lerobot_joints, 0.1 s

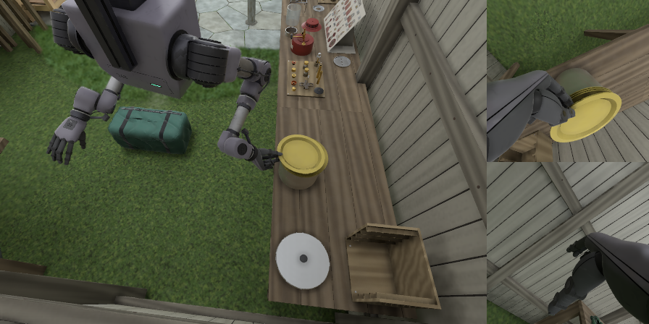R joints -55 14 138 -24 -18 16, 284 -303 1094, 52 -19 -83, 84 26 47, 96, tips 15 -12 123, 26 105 124, 5 106 125, -16 106 122, -40 102 103. L joints -56 9 125 -30 -98 -50, -38 449 1012, -50 86 -13, -5 12 99, 0, tips 15 -41 124, 21 -53 125, 5 -53 124, -12 -43 56, -28 -40 51. Torso joints 642. Base. Camera 514 510 1867, -47 -19 -86, -35 94 -2
{"right_j1.pos": -54.9, "right_j2.pos": 14.3, "right_j3.pos": 138.3, "right_j4.pos": -24.2, "right_j5.pos": -18.1, "right_j6.pos": 16.2, "right_grip.pos": 100, "right_thumb_x.pos": 15.0, "right_thumb_y.pos": -12.2, "right_thumb_z.pos": 123.0, "right_index_x.pos": 25.9, "right_index_y.pos": 105.5, "right_index_z.pos": 124.4, "right_middle_x.pos": 5.0, "right_middle_y.pos": 106.4, "right_middle_z.pos": 125.3, "right_ring_x.pos": -16.1, "right_ring_y.pos": 106.3, "right_ring_z.pos": 121.7, "right_little_x.pos": -39.7, "right_little_y.pos": 102.1, "right_little_z.pos": 103.2, "left_j1.pos": -56.0, "left_j2.pos": 9.0, "left_j3.pos": 124.6, "left_j4.pos": -29.8, "left_j5.pos": -98.0, "left_j6.pos": -50.4, "left_grip.pos": 0, "left_thumb_x.pos": 15.4, "left_thumb_y.pos": -41.3, "left_thumb_z.pos": 123.9, "left_index_x.pos": 21.0, "left_index_y.pos": -53.4, "left_index_z.pos": 125.1, "left_middle_x.pos": 5.0, "left_middle_y.pos": -53.1, "left_middle_z.pos": 124.3, "left_ring_x.pos": -11.8, "left_ring_y.pos": -43.1, "left_ring_z.pos": 56.1, "left_little_x.pos": -27.7, "left_little_y.pos": -40.1, "left_little_z.pos": 50.9, "t1.pos": 642.3, "forward.pos": 0.0, "left.pos": 0.0, "turn_left.pos": 0.0}

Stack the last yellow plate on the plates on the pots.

{"right_j1.pos": -54.9, "right_j2.pos": 14.2, "right_j3.pos": 138.3, "right_j4.pos": -24.1, "right_j5.pos": -18.1, "right_j6.pos": 16.0, "right_grip.pos": 100, "right_thumb_x.pos": 15.0, "right_thumb_y.pos": -12.0, "right_thumb_z.pos": 123.1, "right_index_x.pos": 25.9, "right_index_y.pos": 105.4, "right_index_z.pos": 124.4, "right_middle_x.pos": 5.0, "right_middle_y.pos": 106.3, "right_middle_z.pos": 125.3, "right_ring_x.pos": -16.1, "right_ring_y.pos": 106.2, "right_ring_z.pos": 121.8, "right_little_x.pos": -39.7, "right_little_y.pos": 102.0, "right_little_z.pos": 103.2, "left_j1.pos": -54.8, "left_j2.pos": 8.1, "left_j3.pos": 121.4, "left_j4.pos": -30.5, "left_j5.pos": -96.0, "left_j6.pos": -50.0, "left_grip.pos": 0, "left_thumb_x.pos": 19.4, "left_thumb_y.pos": -66.3, "left_thumb_z.pos": 111.9, "left_index_x.pos": 20.0, "left_index_y.pos": -39.4, "left_index_z.pos": 119.1, "left_middle_x.pos": 5.0, "left_middle_y.pos": -41.1, "left_middle_z.pos": 118.3, "left_ring_x.pos": -11.7, "left_ring_y.pos": -43.2, "left_ring_z.pos": 56.1, "left_little_x.pos": -27.5, "left_little_y.pos": -40.2, "left_little_z.pos": 50.9, "t1.pos": 642.4, "forward.pos": -0.2, "left.pos": 0.0, "turn_left.pos": 0.0}
